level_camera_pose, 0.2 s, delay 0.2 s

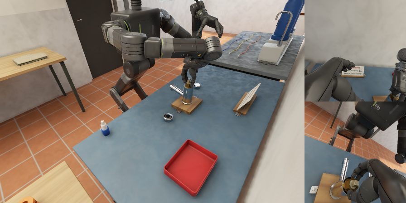R 162 399 681, 0 100 0, -43 0 90, 32, tips 15 23 125, 23 70 125, 6 69 125, -10 43 56, -22 42 51. L 300 224 896, -29 67 -68, -87 11 48, 96, tips 15 12 123, 21 -106 124, 4 -106 125, -13 -107 122, -28 -104 102. Base. Camera 546, -4 60 80, 100 7 0
R541600420500600500457500590032t500500500i500500500m500500500r500500500l500500500 L575556474471567432413511548096t500500500i500500500m500500500r500500500l500500500 B500500500

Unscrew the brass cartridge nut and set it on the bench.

R540600420500600500507500600047t500493500i500507500m500509500r500498507l501498506
